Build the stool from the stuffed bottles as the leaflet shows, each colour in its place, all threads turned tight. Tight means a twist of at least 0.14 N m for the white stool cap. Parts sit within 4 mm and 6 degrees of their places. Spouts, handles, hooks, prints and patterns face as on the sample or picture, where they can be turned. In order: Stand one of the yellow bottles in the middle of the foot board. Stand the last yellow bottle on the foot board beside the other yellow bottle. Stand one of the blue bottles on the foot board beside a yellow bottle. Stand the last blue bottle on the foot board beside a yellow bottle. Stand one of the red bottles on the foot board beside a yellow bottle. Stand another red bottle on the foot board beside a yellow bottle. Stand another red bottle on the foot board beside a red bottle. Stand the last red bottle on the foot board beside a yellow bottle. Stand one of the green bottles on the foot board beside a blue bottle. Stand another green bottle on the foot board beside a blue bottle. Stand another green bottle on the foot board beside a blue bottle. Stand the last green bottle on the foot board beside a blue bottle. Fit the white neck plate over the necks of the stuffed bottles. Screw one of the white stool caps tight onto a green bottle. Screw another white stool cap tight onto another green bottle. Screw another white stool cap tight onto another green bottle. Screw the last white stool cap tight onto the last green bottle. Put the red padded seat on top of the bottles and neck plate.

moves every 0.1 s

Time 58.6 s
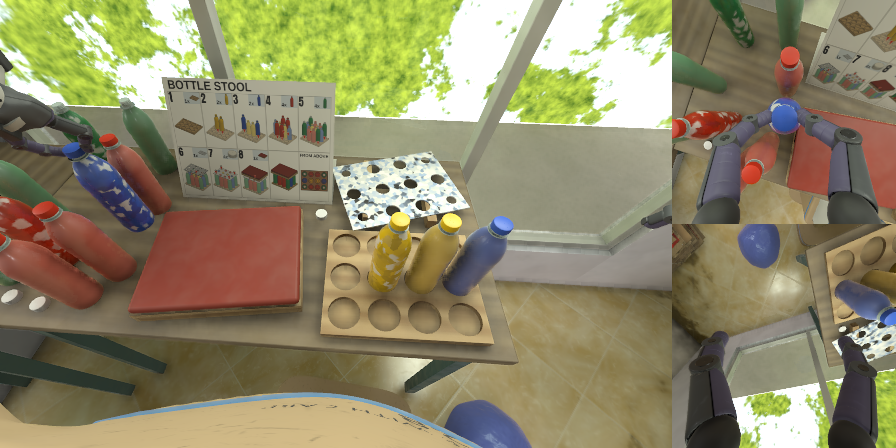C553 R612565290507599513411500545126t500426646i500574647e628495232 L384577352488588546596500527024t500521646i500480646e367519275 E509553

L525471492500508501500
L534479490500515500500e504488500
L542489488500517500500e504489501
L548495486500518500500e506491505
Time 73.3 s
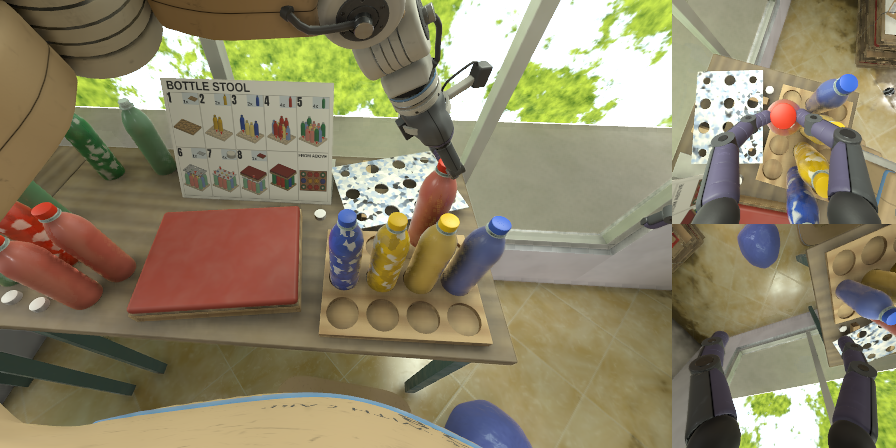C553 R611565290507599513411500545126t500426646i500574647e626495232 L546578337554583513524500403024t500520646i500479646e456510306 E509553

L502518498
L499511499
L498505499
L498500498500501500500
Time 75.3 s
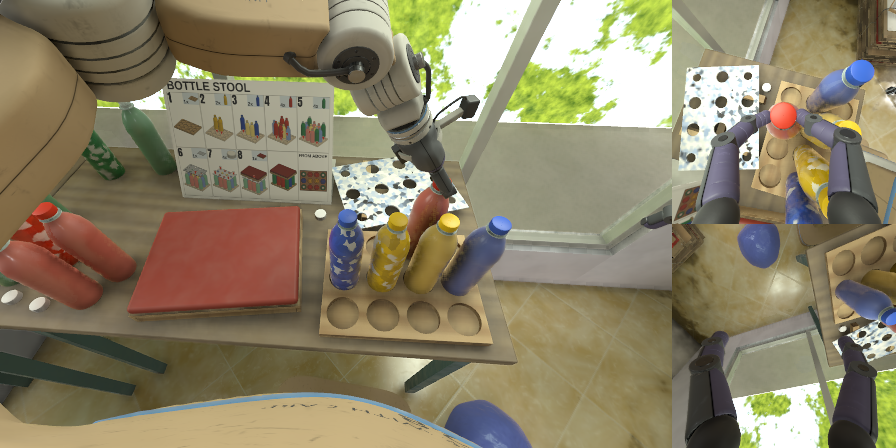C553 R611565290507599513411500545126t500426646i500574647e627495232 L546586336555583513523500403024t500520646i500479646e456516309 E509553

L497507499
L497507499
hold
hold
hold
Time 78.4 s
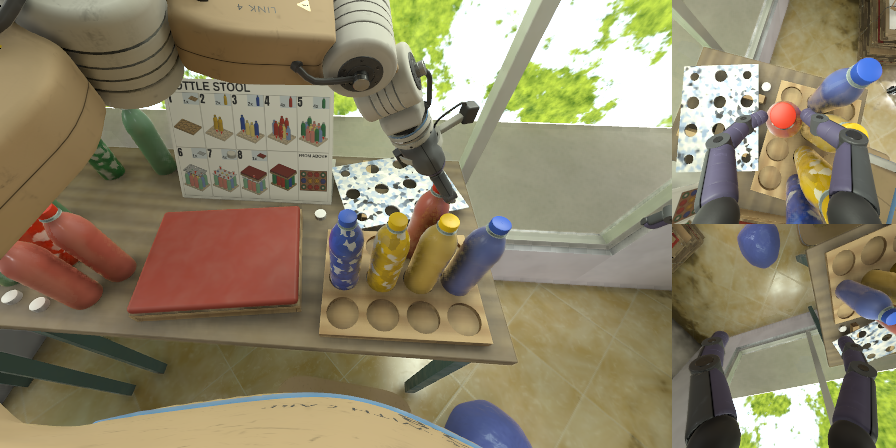C553 R611565290507599513411500545126t500426646i500574647e627495232 L547588337554583513523500403038t500528646i500473646e457517308 E509553

hold
L498496498
L497491498
L496483498
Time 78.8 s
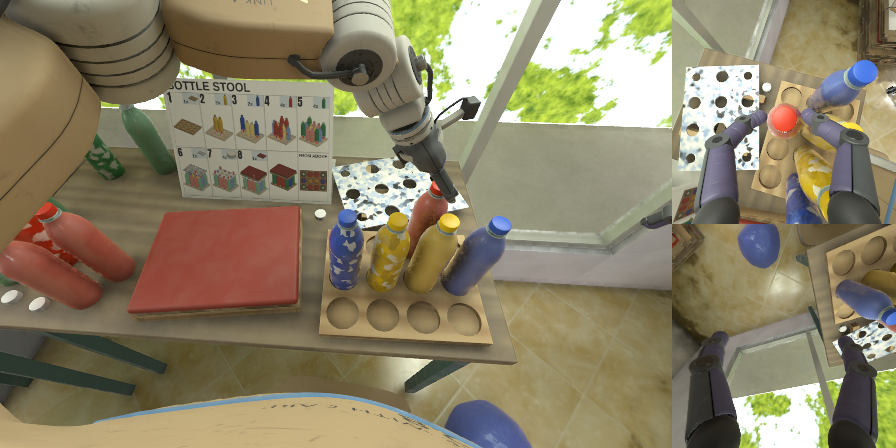C553 R611565290507599513411500545126t500426646i500574647e627495232 L547586336554583513523500403039t500529646i500472646e457516308 E509553

L495475498
L496473498
L497479498
L498488499
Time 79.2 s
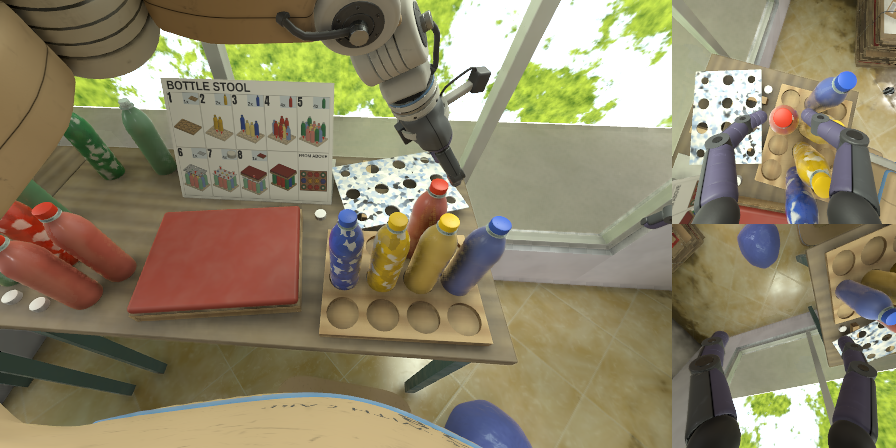C553 R612565290507599513411500545126t500426646i500574647e627495232 L546577336554583513523500403039t500529646i500472646e455510307 E509553

hold
L499498499
hold
hold
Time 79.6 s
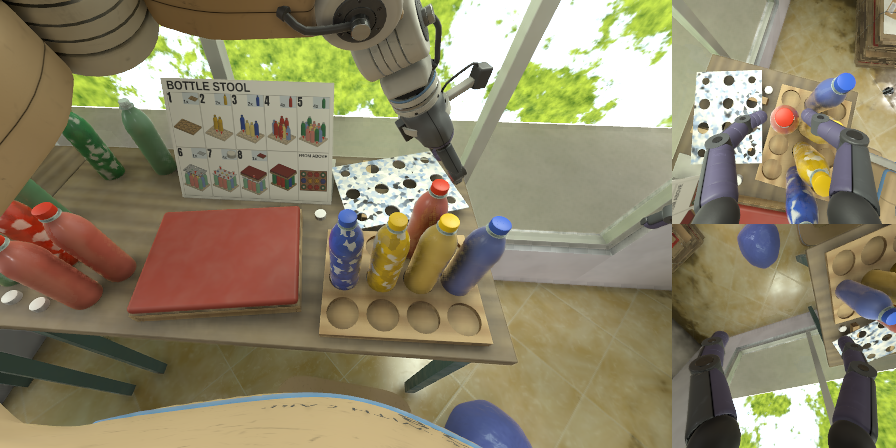C553 R611565290507599513411500545126t500426646i500574647e627495232 L546576336554583512523500403039t500529646i500472646e456510306 E509553

hold
hold
hold
B496500507
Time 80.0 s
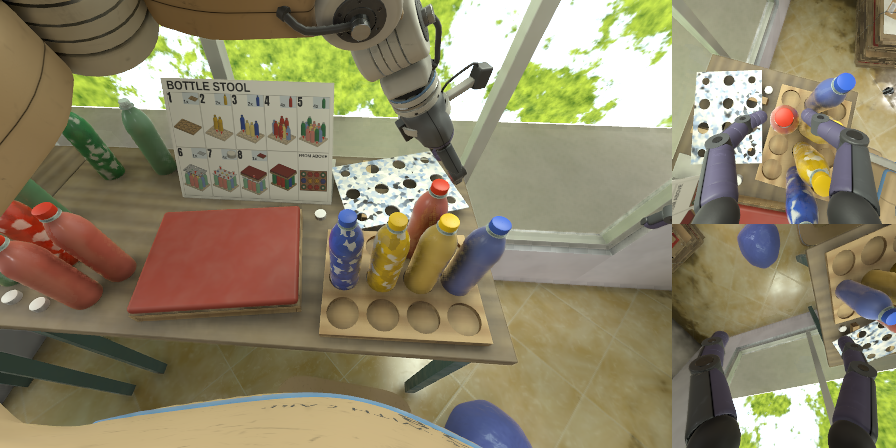C553 R611565290507599513411500545126t500426646i500574647e627495231 L546576336554583512523500403039t500529646i500472646e456510306 E509553

B486501523
B476501539
L496497495501500499500 B470500548
B470500548
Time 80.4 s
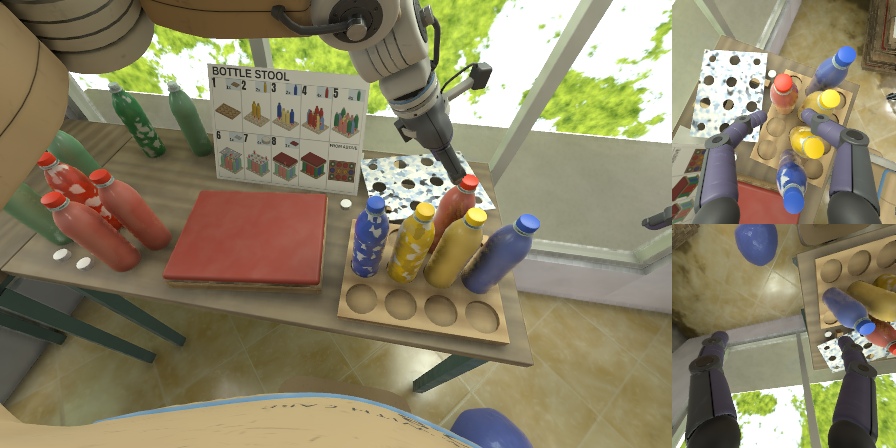C553 R611564290507599514411500545126t500426646i500574647e628495230 L545576336555583513523500403039t500529646i500472646e457510309 E509553

B477501537
B488501519
hold
hold
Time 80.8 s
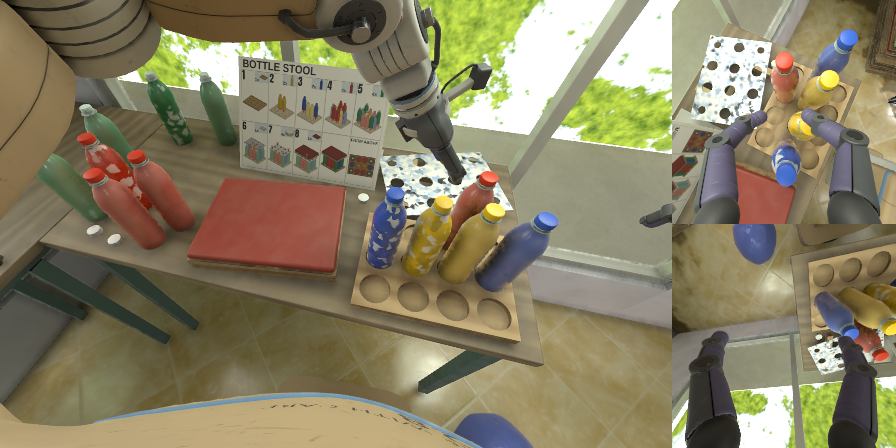C553 R612565291507599513411500545126t500426646i500574647e627495232 L546576337555583513523500403039t500529646i500472646e456510307 E509553

L498498499
hold
hold
hold
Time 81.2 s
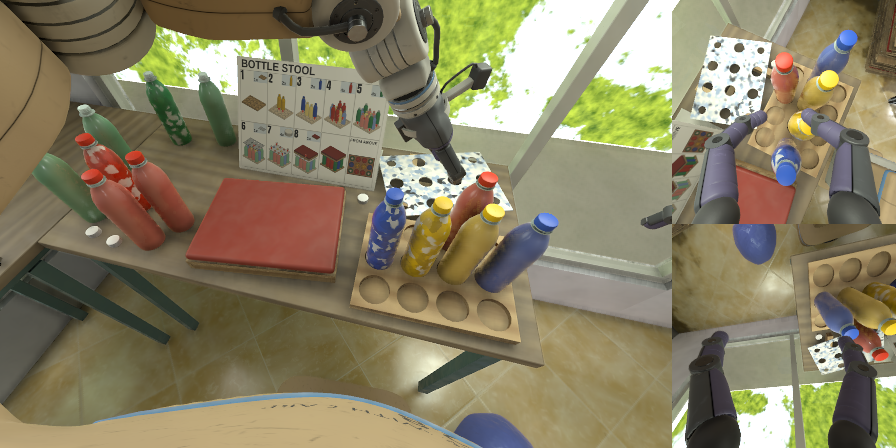C553 R611565290507599514411500545126t500426646i500574647e627495232 L546576336555583513523500403039t500529646i500472646e455510307 E509553

hold
hold
hold
L492498499500498501500t500503500i500496500
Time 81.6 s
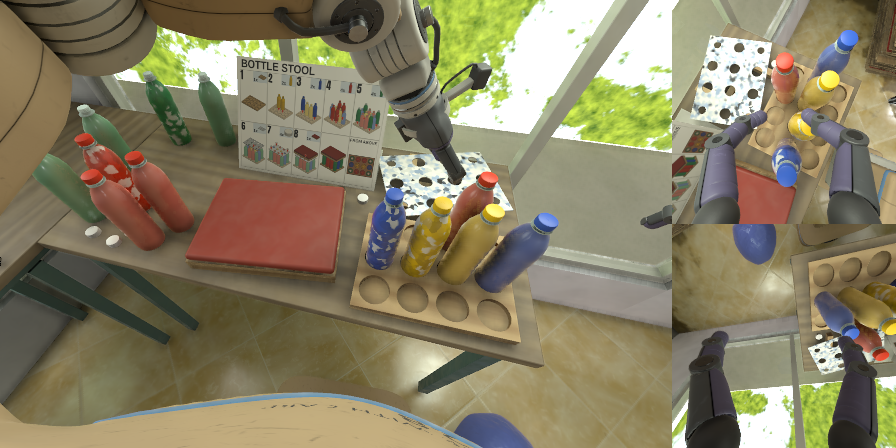C553 R611565290507599513411500545126t500426646i500574647e627495232 L545576336554583513523500403040t500529646i500472646e455510307 E509553

L483498500500495501500
L471499502499490502500t500503500
L459500504499486504500
L452500505499484504500
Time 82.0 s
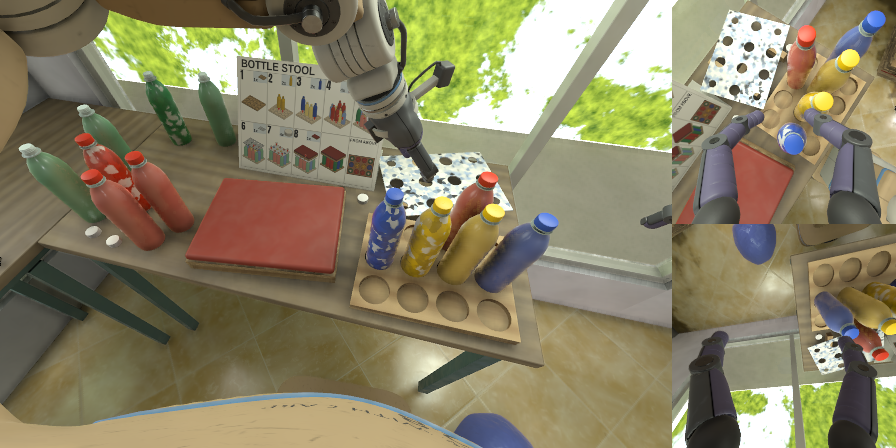C553 R611565290507599513411500545126t500426646i500574647e627495232 L531576338548585521539500408047t500532646i500469646e446507308 E509553

L448500505499482504500
L446500506500481505500
L446501506500481504500
L446501505500481504500
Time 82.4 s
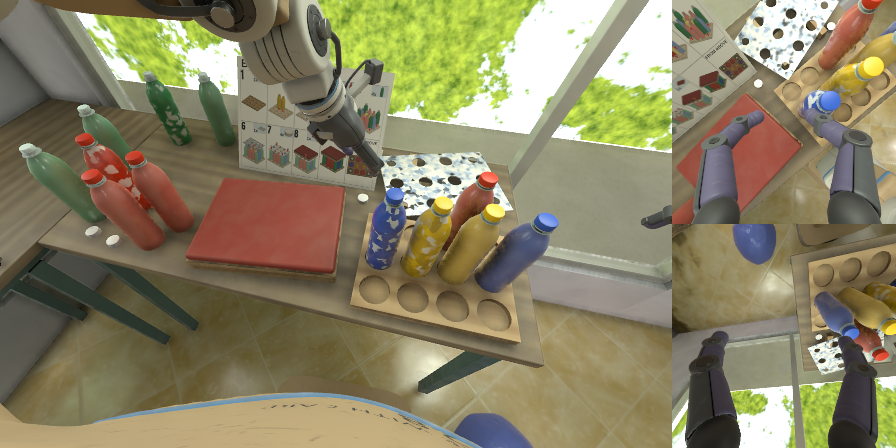C553 R612565290507599513411500545126t500426646i500574647e627495232 L508577342536587533564503423047t500532646i500468646e432504309 E509553

L447500505501481503500
L447501506502481503500
L446501506502480503500
L447500506503481502500
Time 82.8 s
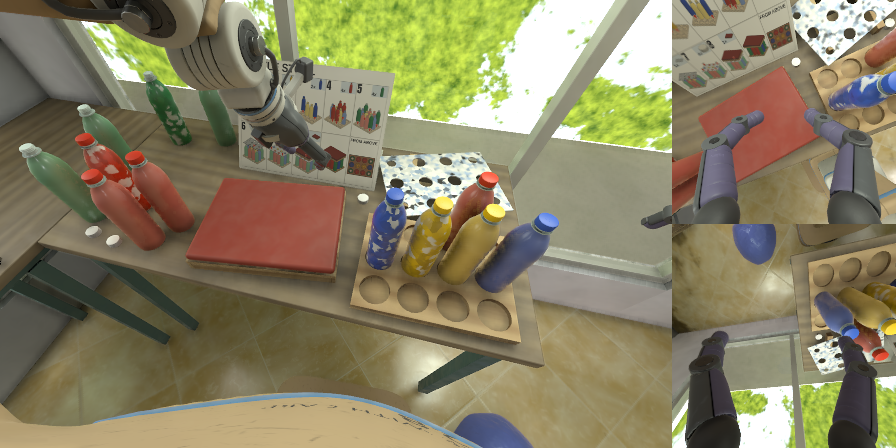C553 R612565290507599513411500545126t500426646i500574647e627495232 L484578346521587544583507445047t500532646i500468646e420502307 E509553

L447501505504481501500
L446501506504481501500e477496492
L446501506504481501500e480491488
L447501506505481500500e480494489
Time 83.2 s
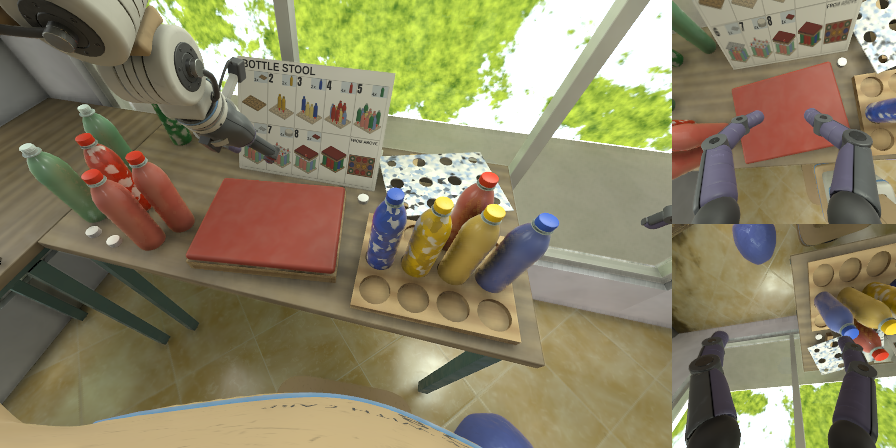C553 R612565290507599513411500545126t500426646i500574647e627495232 L461579349507584554595510472047t500532646i500468646e409500303 E509553

L447501506506481500500e477500491
L446501506507481500500e479505493
L446501505507482499500e480503490
L448501506508483499500e482500489
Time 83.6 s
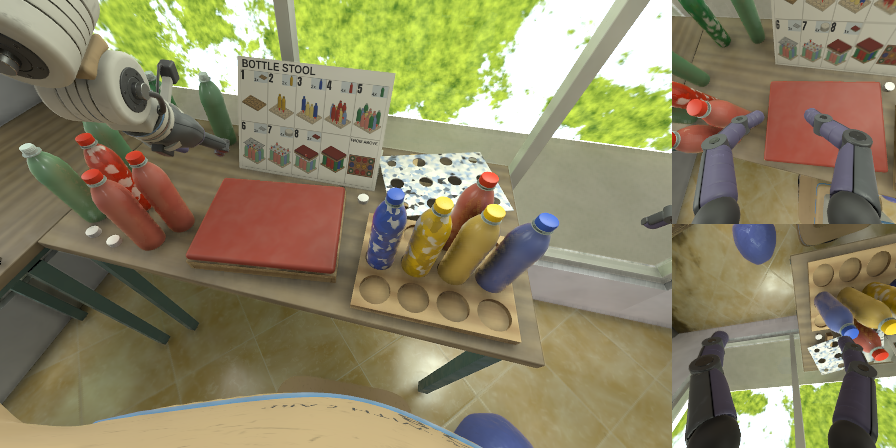C553 R612565290507599513411500545126t500426646i500574647e627495232 L437579353492578562600510500047t500532646i500468646e398501299 E509553

L448501506508483499500e480504490
L447501506509482498500e477510490
L447501506510483498500
L451501505509485499500
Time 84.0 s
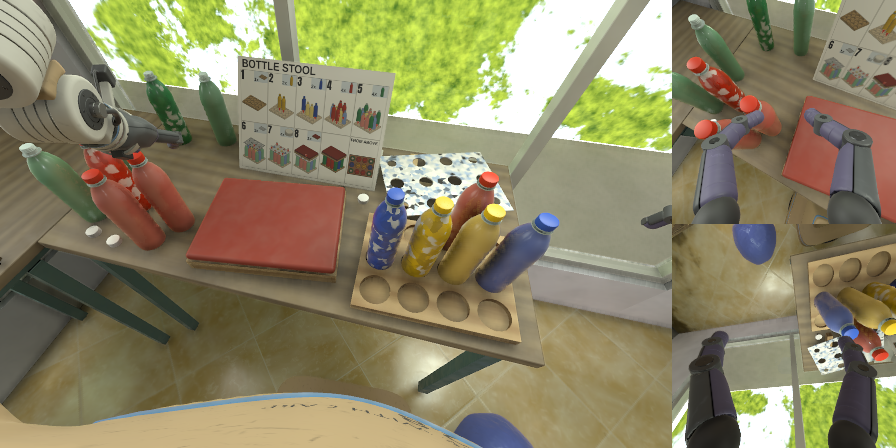C553 R612565290507599513411500545126t500426646i500574647e627495232 L414580356478570568596504526047t500532646i500468646e387505293 E509553

L456501504508486498500
L469500503507490499500
L481499502505494500500
L491499500502497500500
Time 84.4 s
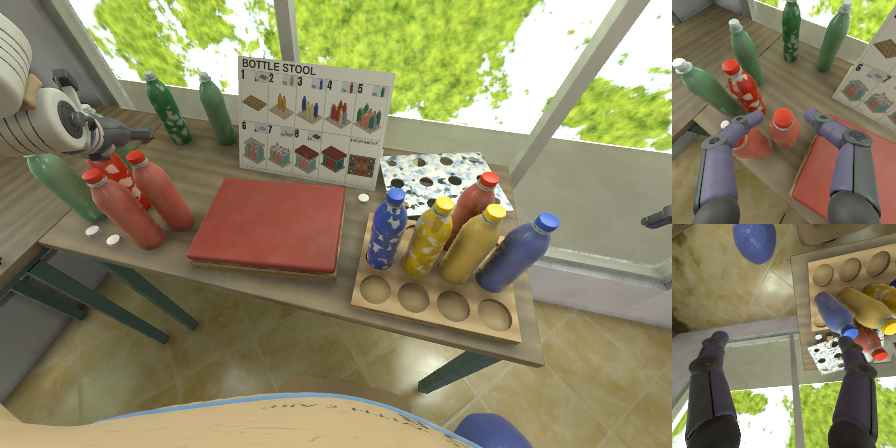C553 R612565290507599513411500545126t500426646i500574647e628495232 L401581358470564570592500539047t500532646i500468646e380510290 E509553

hold
hold
hold
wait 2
L502499498
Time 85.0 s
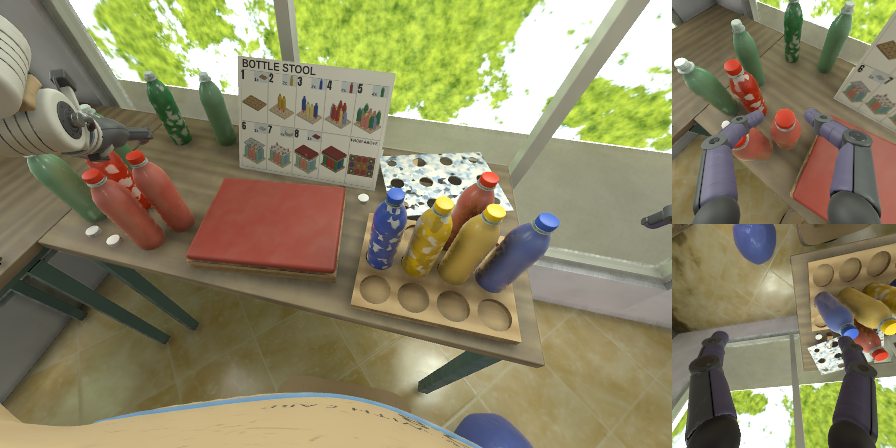C553 R612565290507599513411500545126t500426646i500574647e628495232 L401581358470564570592500539047t500532646i500468646e380511290 E509553

hold
hold
hold
L500504500
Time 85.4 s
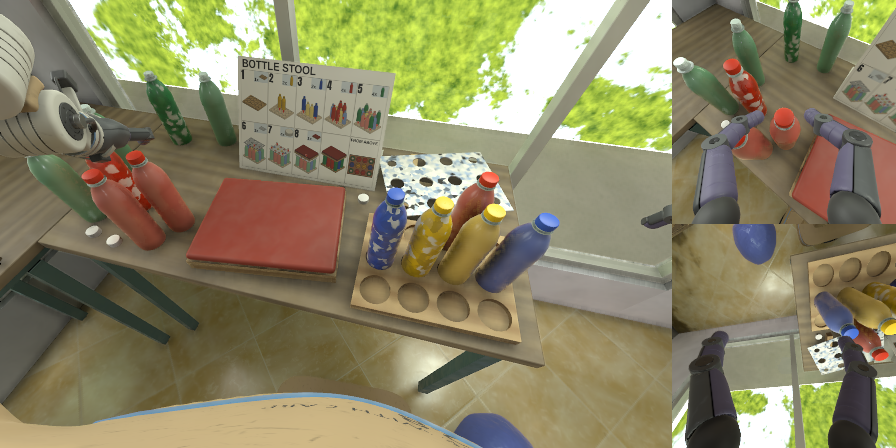C553 R612565290507599513411500545126t500426646i500574647e627495232 L402581358470564570592500539047t500532646i500468646e380510290 E509553

L499509502
L498514504
L497518504t500495500i500504500
L497516503
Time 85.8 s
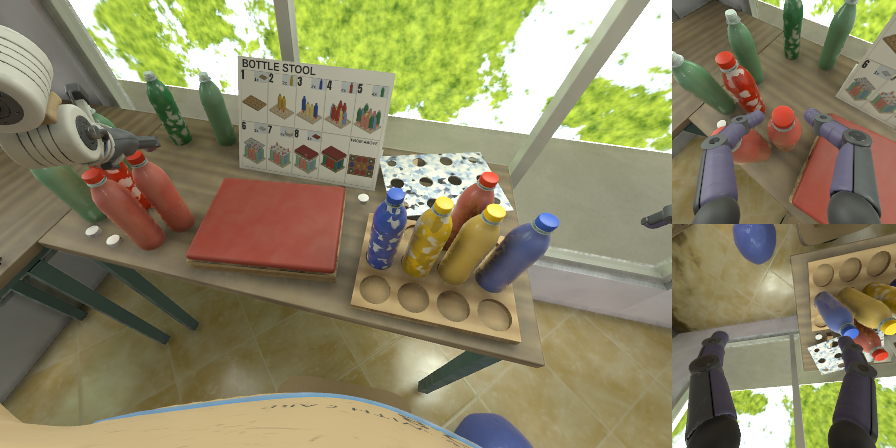C553 R612565290507599513411500545126t500426646i500574647e627495232 L401587360470564570592500540045t500531646i500469646e380514292 E509553

L498511501t500495500i500504500e498512503
L499505500t500495500i500504500
L500500499t500495500i500504500
Lt500495500i500504500
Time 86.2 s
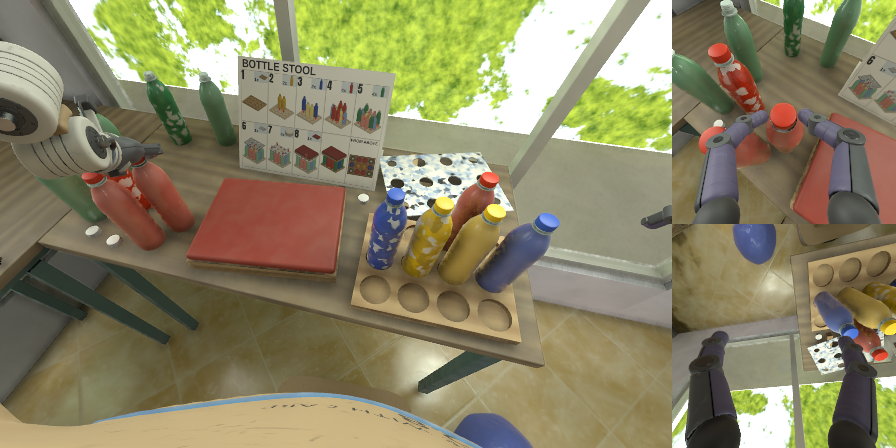C553 R612565290507599513411500545126t500426646i500574647e628495232 L401591361470564570592500539035t500525646i500474646e380517292 E509553

Lt500495500i500504500
Lt500495500i500504500
Lt500501500i500501500
Lt500495498i500507498
Lt500490496i500515495
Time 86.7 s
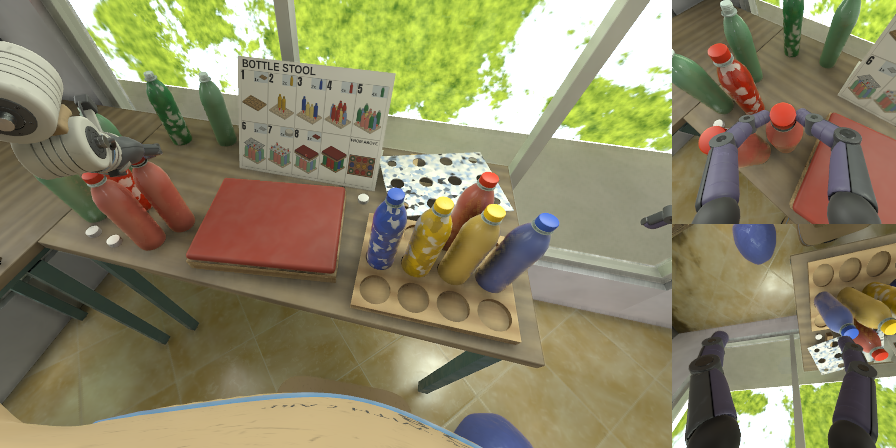C553 R612565290507599513411500545126t500426646i500574647e628495232 L401591361470564570592500539026t500521646i500478646e380517292 E509553

Lt500485494i500520492
Lt500486495i500519493
L500498499i500519493
L500493499
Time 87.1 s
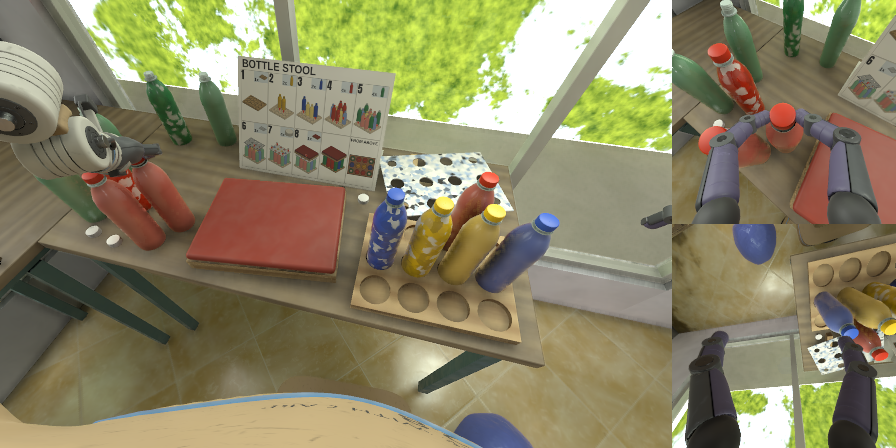C553 R612565290507599513411500545126t500426646i500574647e628495232 L401591361470564570592500539024t500519645i500478646e380517292 E509553

L500487499
L500477498
L501466498
L503456498500501500500
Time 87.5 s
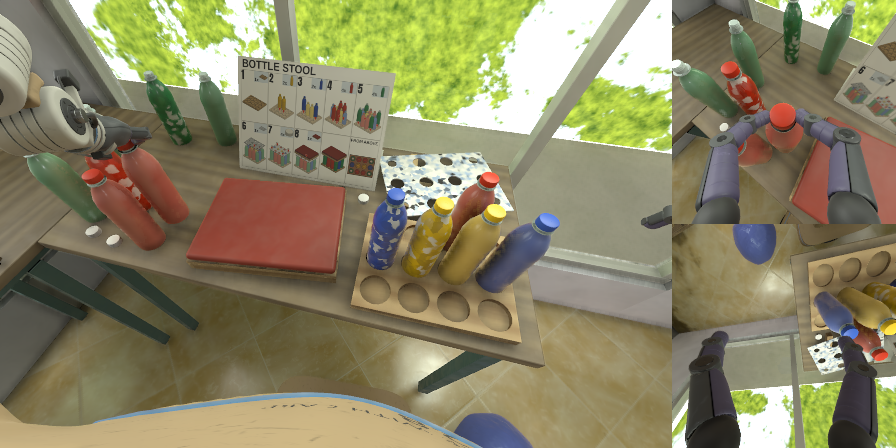C553 R612565290507599513411500545126t500426646i500574647e628495231 L401579360470564571592500539024t500519645i500478646e379514290 E509553

L505449497500502500500e502476488
L506446496500502500500e506469486
L507442497500502501500e509465484
L507443497500502501500e510467483
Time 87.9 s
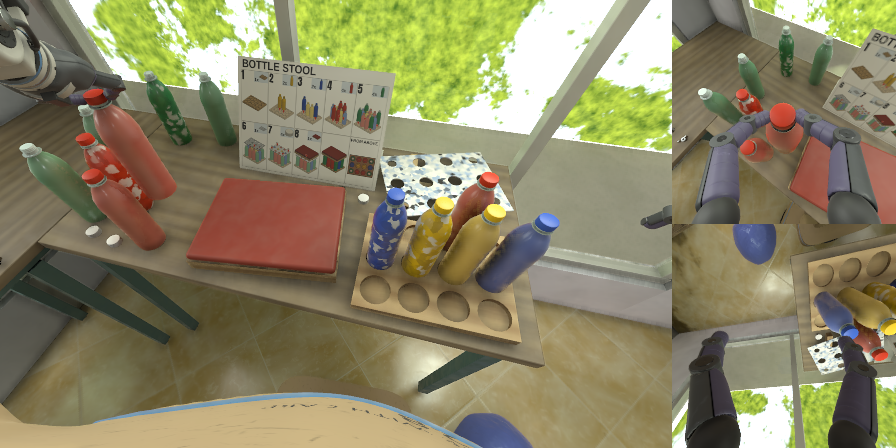C553 R612565290507599513411500545126t500426646i500574647e628495232 L404556360473564571593500536024t500519645i500478646e380501283 E509553

L507445496500502500500e509473484
L508446496500502500500e510477487
L510449495500503500500e512478488
L517458492500505500500e511481489
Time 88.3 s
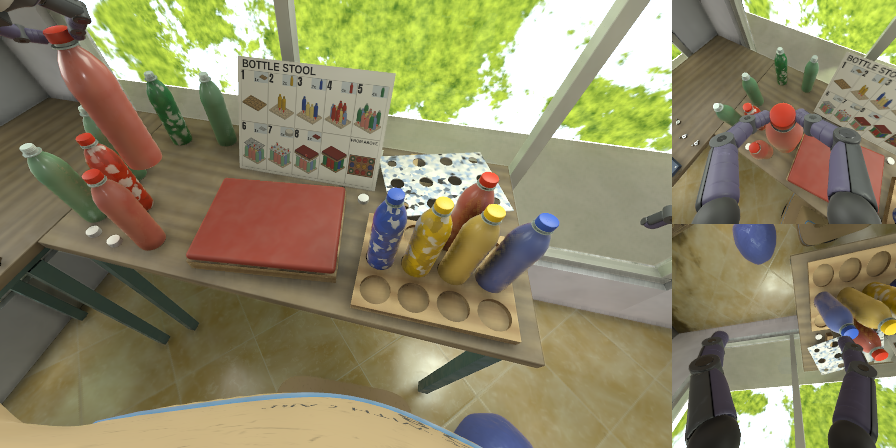C553 R612565290507599513411500545126t500426646i500574647e628495232 L408533358476565573595500531024t500519645i500478646e384490276 E509553

L525467489501508500500e510485491
L534478486501513500500e506490492
L542487483500517500500
L547494481500519500500
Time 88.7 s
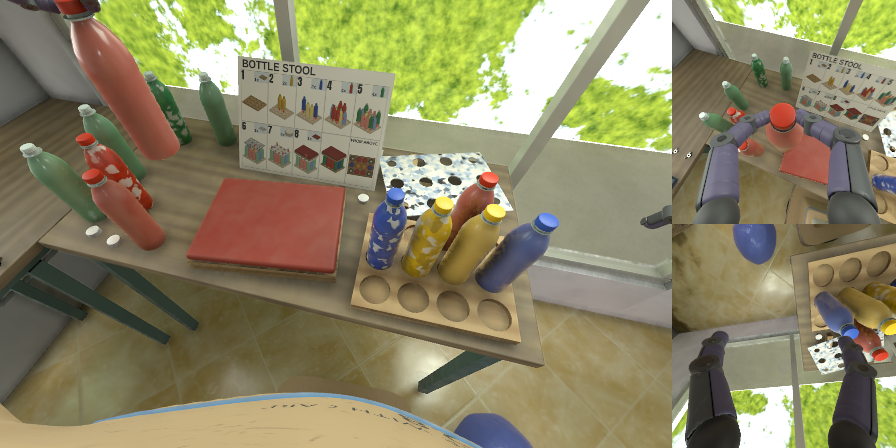C553 R612565290507599513411500545126t500426646i500574647e627495232 L424526352491564576599500511024t500519645i500478646e386485272 E509553

L550498481500519500500
L551499480500519500500
L550499481500519499500
L551499480499520499500
